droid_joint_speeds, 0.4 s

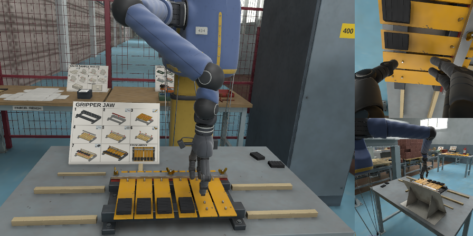R joints 90 26 -120 75 -61 6 -37, 891 -212 123, 1 -1 -100, -100 3 -1, 78, tips 0 -51 177, 15 50 178, -15 50 178. Torso joints 920. Base. Camera 1698 -451 607, -94 17 -30, 17 98 5

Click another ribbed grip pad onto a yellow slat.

[0.01, -0.04, 0.03, 0.46, -0.01, -0.21, 0.34, 0.49, 0.000, 0.000, 0.000, 0.000, 0.000, 0.000, 0.000, 0.000, 0.000, 0.009, 0.000, 0.000, 0.000]
